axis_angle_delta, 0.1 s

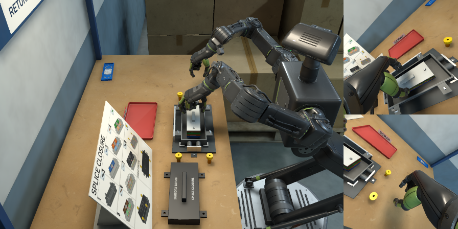R 429 -264 108, 0 0 -100, 100 1 0, 23, tips 15 20 124, 15 73 126, 6 43 74, -10 40 66, -22 39 59. L 459 -4 100, 1 0 -100, -100 0 -1, 60, tips 15 -9 124, 23 -84 126, 6 -84 125, -10 -41 66, -22 -39 60. Base. Camera 490 1133 996, 4 -78 -63, -100 -3 -2

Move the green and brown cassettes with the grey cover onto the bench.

right position: 0.0 0.0 0.0; gripper: 2.3; thumb: 0.0 -0.1 0.0; index: 0.0 0.0 0.0; middle: 0.0 0.1 -0.1; ring: 0.0 0.0 -0.1; little: 0.0 0.0 0.0
left position: -0.1 0.0 -2.0; rotation: -0.66 0.72 -0.19 0.1; gripper: 6.0; thumb: 0.0 0.0 0.0; index: 0.0 0.0 0.0; ring: 0.0 0.0 0.0; little: 0.0 0.0 -0.1
base: 0.0 0.0 0.0
